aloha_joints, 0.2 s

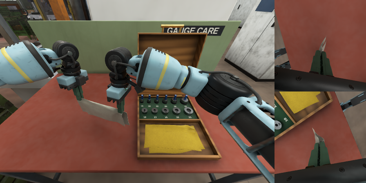R joints 110 1 -79 78 -84 99 7, 449 69 175, -17 6 -98, -93 32 18, 2. L joints 118 43 -91 86 -81 102 -64, 524 275 174, -16 5 -99, 94 -31 -17, 3. Torso joints 446. Base. Head 0 41. Camera 175 0 517, 75 0 -66, 0 -100 0
[2.061, 0.742, -1.589, 1.501, -1.418, 1.780, -1.119, 0.02, 1.921, 0.024, -1.376, 1.367, -1.461, 1.733, 0.127, 0.02, 0.446, 0.000, 0.000, 0.000, -0.001, 0.720]

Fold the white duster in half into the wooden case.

[2.061, 0.742, -1.589, 1.501, -1.418, 1.780, -1.120, 0.04, 1.921, 0.024, -1.376, 1.367, -1.460, 1.733, 0.127, 0.01, 0.446, 0.000, 0.000, 0.000, 0.001, 0.720]
